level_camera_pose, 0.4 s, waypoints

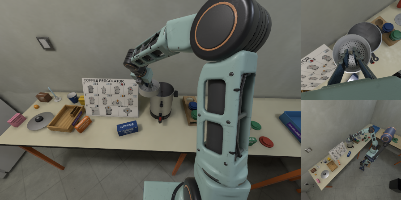R -10 462 598, 21 84 50, 92 0 -39, 17. Base. Camera 772, 0 71 71, 100 0 0
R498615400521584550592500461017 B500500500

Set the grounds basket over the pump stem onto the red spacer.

R520619408521584550592500461000
